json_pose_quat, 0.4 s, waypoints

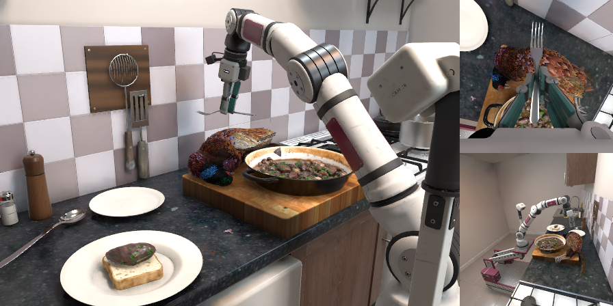R 966 -86 1159, 27 -3 -96, 36 -92 13, 10. Camera 105 703 1370, 70 -65 -29, -68 -73 0
{"arm": {"position": [0.966, -0.086, 1.159], "rotation": [0.042, 0.972, 0.192, 0.131], "gripper": 0.010}}

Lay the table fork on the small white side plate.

{"arm": {"position": [0.999, 0.059, 1.151], "rotation": [0.025, 0.947, 0.288, 0.137], "gripper": 0.000}}
